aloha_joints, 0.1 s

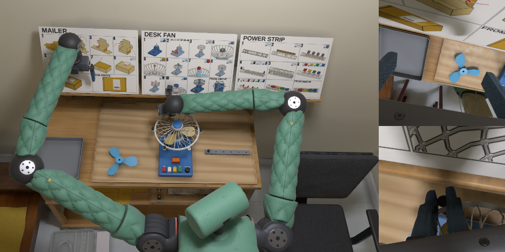R joints 118 13 -102 107 -95 68 -104, 703 208 212, 47 19 -86, 37 -93 0, 12. L joints 152 59 -133 85 116 -106 18, 707 586 429, 0 0 -100, 0 -100 0, 110. Torso joints 508. Camera -361 220 1762, 53 -7 -85, -2 -100 7
[2.661, 1.031, -2.328, 1.480, 2.033, -1.845, 0.310, 1.00, 2.068, 0.225, -1.778, 1.863, -1.663, 1.180, -1.817, 0.11, 0.508]

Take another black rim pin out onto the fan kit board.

[2.662, 1.032, -2.328, 1.481, 2.032, -1.845, 0.311, 1.00, 2.092, 0.245, -1.757, 1.870, -1.637, 1.200, -1.836, 0.00, 0.508]
